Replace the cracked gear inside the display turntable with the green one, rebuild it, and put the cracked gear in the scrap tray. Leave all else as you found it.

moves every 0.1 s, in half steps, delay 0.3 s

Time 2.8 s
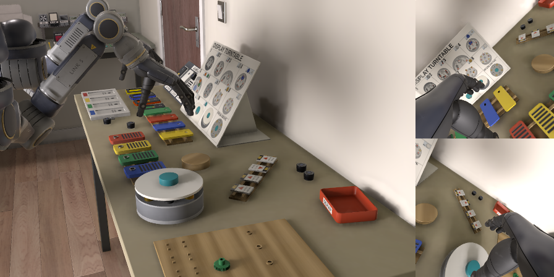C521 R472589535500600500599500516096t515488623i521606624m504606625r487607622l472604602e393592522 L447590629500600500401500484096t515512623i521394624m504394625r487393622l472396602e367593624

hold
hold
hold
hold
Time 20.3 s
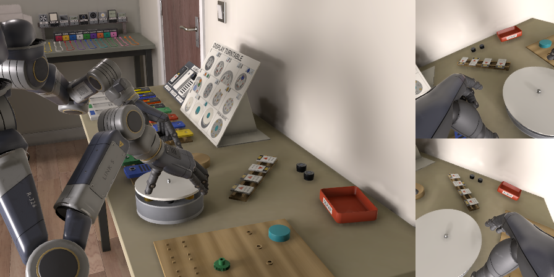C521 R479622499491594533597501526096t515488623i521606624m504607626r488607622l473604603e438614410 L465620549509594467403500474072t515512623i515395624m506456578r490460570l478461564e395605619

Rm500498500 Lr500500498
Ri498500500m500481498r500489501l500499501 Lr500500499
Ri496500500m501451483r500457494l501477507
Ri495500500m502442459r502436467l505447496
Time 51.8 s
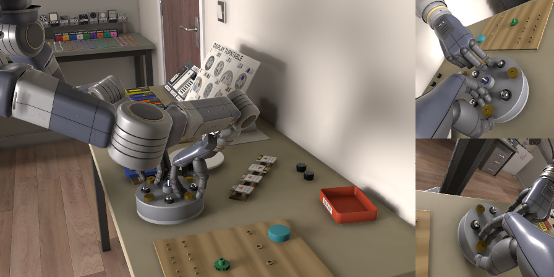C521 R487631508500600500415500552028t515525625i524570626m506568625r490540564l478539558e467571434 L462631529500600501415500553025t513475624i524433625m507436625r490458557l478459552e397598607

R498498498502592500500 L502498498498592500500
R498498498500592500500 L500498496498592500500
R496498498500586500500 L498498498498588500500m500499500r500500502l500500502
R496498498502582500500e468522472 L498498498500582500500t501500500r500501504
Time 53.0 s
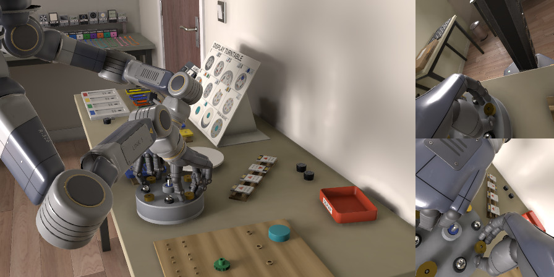C521 R487631507500600501578500562028t515525625i524568625m506568625r490540566l478539559e447590415 L462631529500600500578500562027t514474624i524432625m507432625r490460565l479461558e436575599

R498500500
hold
L498500500
R496502502 L498500502
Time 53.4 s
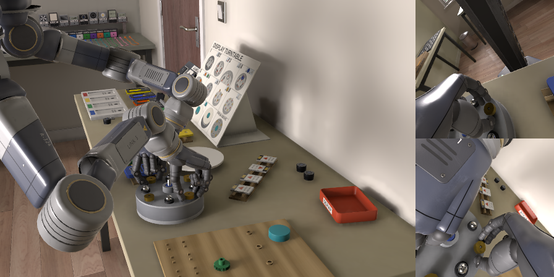C521 R487631507500600500581500559028t515525625i524568625m506568625r490540566l478539559e447590415 L462631529500600500581500559027t514474624i524432625m507432625r490460566l479461560e437575599

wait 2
L498500500
Rt501501499
Rt501506499i500496500m500496500 Lt501495500i500505500m500504500
R500500500500498500500t501506500 L498500502
Rt500504500i500496500m500496500 L498500502500498500500i500505500m500504500
R498500500500498500500t500499500i500499500m501500500 Lt500499500i500501500m499500500
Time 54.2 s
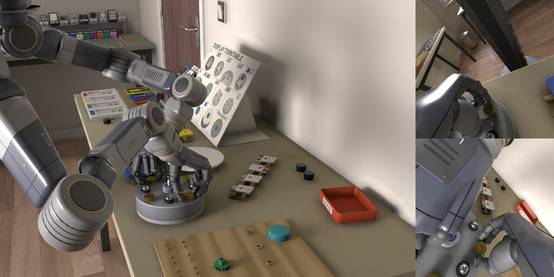C521 R487631508500600500581500559027t514526624i524568625m506568625r490540566l478539559e447590416 L462631529500600500581500559027t514474624i524433625m507432625r490460566l479461560e437575599

R498500500500496498500t501507498i499497499m500498499r500500499l501500499 L498500500500496500500t501493498i499504499m499502499r500500499l500500499
R500500500500490498500t501514496i499494498m500494498r500500497l501500497 L498500500500488500500t501486496i499507498m499505498r500500497l501500497
R500500500500472500500t502518494i499492497m499492497 L498500500500472500500t502482494i498509497m500507497
R500500500500444500500r500500497 L498500502500446500500t502485495m500505498r500500497e459514535
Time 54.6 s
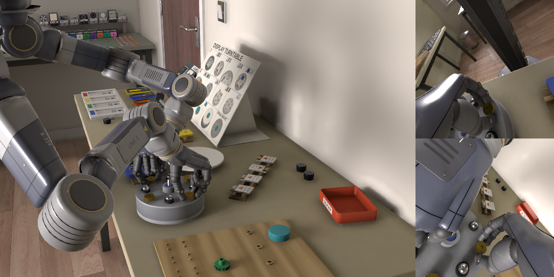C521 R487631508500600500580500560020t515529624i524564625m506564625r490540566l478539559e447590415 L462631530500600500580500560019t515470624i524436626m506436625r490460566l479461560e436575599

R500500500500424500500t501518495i499491498m500495498r500500497l500500498 L498500500500424498500t503483495i498510497m500506498r500500497l501500497
R500500502500418500500t501517495l500500498 L498498500500418498500t503485496m500505499
R500500502500418500500r500500497l501501498 L498498502500420500500t503487496i499508498m500503499r500500497e431520538
R502500502502418500500m500495498r500501497l501501498 L498500500500420500500t503489497i499507498m500502499r500500497l500500498
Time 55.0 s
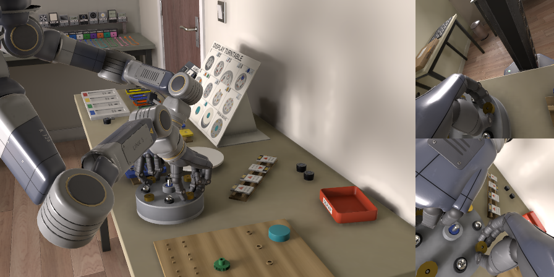C521 R487631508500600499558501581015t516532623i524563624m505560624r490540562l479540557e450582411 L462631530500600500558500581015t514468623i523437625m506439624r491460563l479461557e427578606

R500500502502414500500l500501498 L498500500500416500500t503491497i499506498m500502499l500500498
R500500502502410500500t500516494r500501497l500500498 L498500502500410500500r499499498e435518521
R500500502500406500500 L496502500500406500500r499499498l500499499
R500500502500402500500t500514495i499492497m500496498r500501498l500501498 L496502500500404500500t503487496i499508498m500503499l500499499
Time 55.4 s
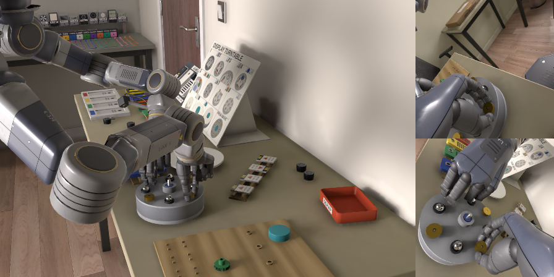C521 R487631508500600499501501600015t516532624i524563625m506560624r490540559l479541554e456575414 L462631530500600501500499600015t514468624i524437625m506439624r491460559l479461554e412583613

R500500502500398500500e548476595 L496500500500402500500t503484495i499509497m500505498r500499499e447570462
R498500502500396500500t500515495i498491497m500495498r499501499 L496500498500398500500t503482494i499510497l500499499
R498500502500396500500t500516495i498490497r499502499 L498500498500396500500m500506498r500498499
R498498502500398500500m500494498e524466606 L498500498502396500500t504483495l500499499
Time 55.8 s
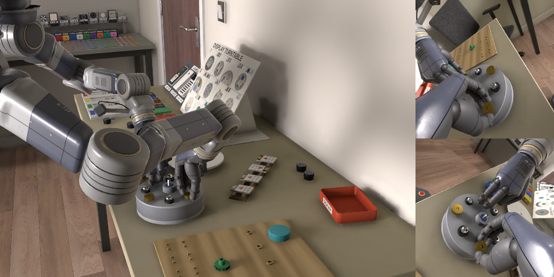C521 R487631508500600500435500576015t516532623i524563625m506561624r490541557l479541552e465572430 L462631530500600500435500576015t514468624i524437625m506439624r490460557l479460552e399592612

R498498500500404500500i498489497 L498498498502404500500
R498498500500418500500 L498500498502418500500t505484495i498508498m499504498r500499499
R498498500500450500500 L498500498502450502500t505485496i498506499m500503499
R498500500498480500500 L498500498502480502500t505487496i499505498m500502499
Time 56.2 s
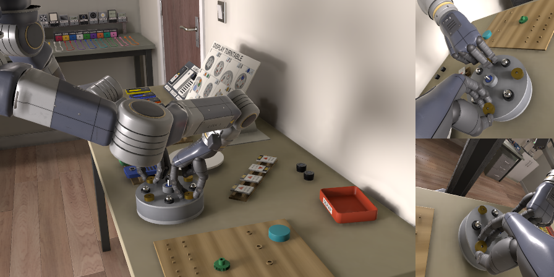C521 R487631508500600500401500510015t516532623i524564625m506561624r490543556l478542551e471566451 L462631530500600499400500510015t514469624i524438625m506440624r490458556l478459551e395610591

Lt505489497i499505498m500501499
Lt504491498i499504499
L498500500500500500500i499504499m500501500
hold
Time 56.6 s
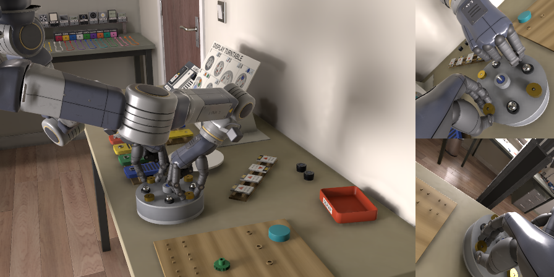C521 R487631508499600500402499479015t516532623i524564625m506561624r490543556l478542551e471565457 L462631530500600500402500478015t514469624i524438625m506440624r490457556l478459551e395614583

hold
hold
L498500500500500500500
hold
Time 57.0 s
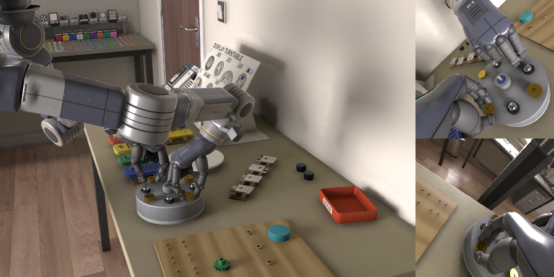C521 R487631508499600500402499479015t516532623i524564625m506561624r490543556l478542551e471565457 L462631530501600499402501478016t515470624i524437625m506439624r490457556l478459551e394614583

hold
hold
Rt500515496
R498498500502504498500t500508498i499495499m500497499 L498500498502506502500t502495499i500502500
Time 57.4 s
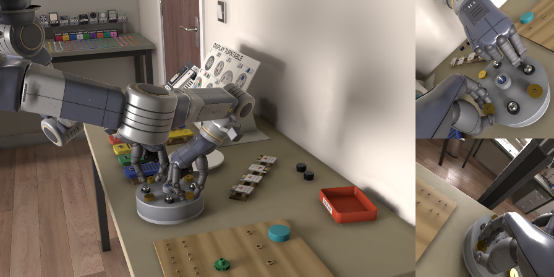C521 R487631508499600500402499479015t516532623i524564625m506561624r490543556l478542551e471565457 L462631530501600498403501478016t515470624i524437625m506439624r490457556l478459551e394614583

R498498500502512498500t500500499i500499500m500499500 L498502500502514502500t501500500i500501500m500501500
R498500500500528500500t500499500i500501500m500501500 L500502500502530502500t500502500i500499500m500498500
R498500500500546500500t500497500i500503500m500503500 L498502500502550502500t500503500i500497500m500496500
R498500498500566500500i500503500m500503500e493518440 L498502500502568502500t500503500i500495500m500495500
R498500498500582500500t500498500 L498502500502582502500t500503500m500496500
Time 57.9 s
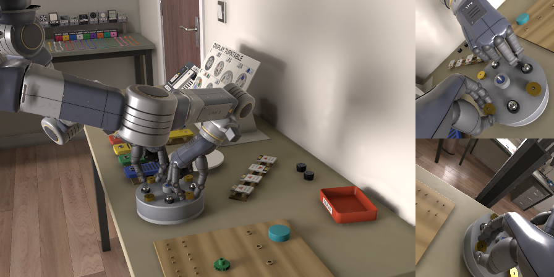C521 R487631509500600500401500490018t516531624i524565626m507562625r490543556l478542551e471566455 L462631530501600499401501489018t515472625i524437626m506440624r490457556l478459551e394613587

R500500498500590500500i500502500e479526411 L498500500500590502500m500497501r500502502l500501502
R498500498502592500500i500502500m500501500 L498500500500594502500t500501500r500503503l501502503
R498500496500592500500e465528410 L498502500500594500500
R500500496500594500500 L500502500500594500500m500499500r500500502l501501502e552420548
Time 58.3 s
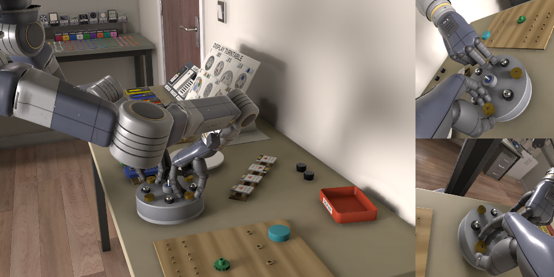C521 R487631509500600499411500546023t515528624i524567625m507565625r490543556l478542551e468571439 L462631530500600500411500546026t515475625i524432626m506434625r490458556l478459551e396600605

R498500498500594500500 L500500500500592500500r500500502l500500502
R498500498500592500500 L500500498498592502500
R498500498500590500500e463508443 L500500498498592502500r500500502
R496500498500588500500e463518459 L500500498500590500500i500499499l500500501
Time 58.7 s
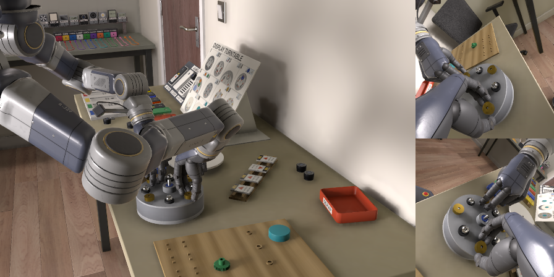C521 R487631508500600499463501593024t515528624i524568625m507565625r490543556l478542551e459576420 L462631530500600501462499592027t515475625i524432626m506433625r490460560l479461554e407583616

R498500498500586500500e460536477 L500500498500586500500
R498500500500586500500 L500500498500584500500r500500501l500500501
R498500500500584498500 L498500498500584500500r500500502l500500502
R498500500500582498500m500501500r500499501l500500501 L498500498500582500500i500501501
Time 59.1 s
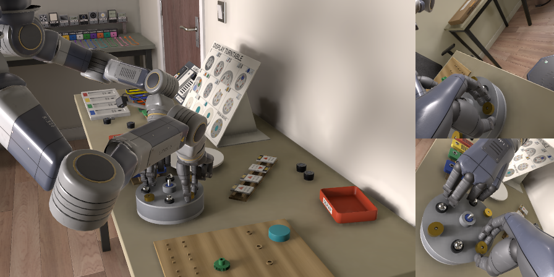C521 R486631508499600500528501596024t515528624i524568625m507565625r490543556l478542551e451581411 L462631530500600500528500596028t515475625i524432625m506433625r490460561l478461556e422578611

R500500498500574498500i500499500r500499502 L498500498500572500500l501500501
R502498498500544500500t500499500r500500503 L498500498500542500500
Rm500501500r500500504l501497503 L498500500500514500500
R500500500498502500500
